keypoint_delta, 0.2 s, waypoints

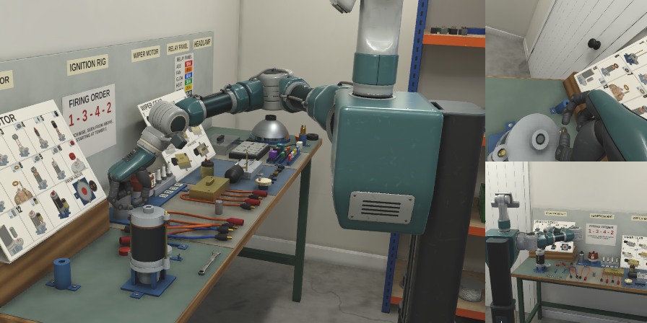R -239 477 1210, 0 100 0, -87 0 -49, 5, tips 17 31 106, 23 57 108, 7 45 63, -9 42 56, -22 41 51. Base. Camera 656, 1 28 96, 100 -4 0

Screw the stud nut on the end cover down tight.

R500500500498500511501500489t500497500i498506500m499498508r499499506l500498505 B500500500
